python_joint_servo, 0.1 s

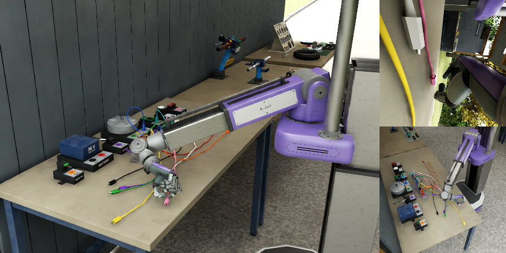R joints -28 72 224 -125 107 -4, 488 437 29, -23 78 -58, -97 -23 7, 2, tips 18 32 103, 18 62 103, 6 36 86, -9 31 77, -18 32 69. Torso joints 693. Base. Camera 38 1626 805, 27 -89 -37, -95 -30 1
arm.servo_j([-0.489, 1.250, 0.224, -2.174, 1.867, -0.063])
arm.gripper.move(0.002)
arm.move_thumb(0.018, 0.032, 0.103)
arm.move_index(0.018, 0.062, 0.103)
arm.move_middle(0.006, 0.036, 0.086)
arm.move_ring(-0.009, 0.031, 0.077)
arm.move_little(-0.018, 0.032, 0.069)
torso.move(0.693)
base.move(0.000, 0.000, 0.000)

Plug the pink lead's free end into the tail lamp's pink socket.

arm.servo_j([-0.491, 1.224, 0.231, -2.185, 1.856, -0.095])
arm.gripper.move(0.006)
arm.move_thumb(0.017, 0.030, 0.104)
arm.move_index(0.018, 0.066, 0.105)
arm.move_middle(0.006, 0.037, 0.087)
arm.move_little(-0.018, 0.032, 0.070)
